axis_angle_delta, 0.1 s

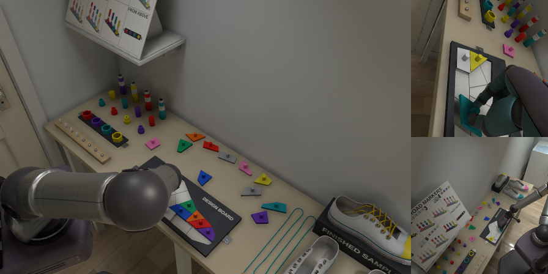R 356 94 55, 0 1 -100, 4 100 1, 1, tips 15 35 125, 16 57 126, 7 45 65, -10 42 57, -22 41 52. Camera 208 -582 955, 31 65 -69, 90 -43 1

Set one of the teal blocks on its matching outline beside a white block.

position: -0.1 -0.1 -1.1; rotation: 1.00 0.03 -0.07 7.9; gripper: 0.1; thumb: 0.1 0.9 -0.2; index: 0.1 -1.0 -0.3; middle: 0.0 0.0 0.0; ring: 0.0 -0.1 0.0; little: 0.0 0.0 0.1
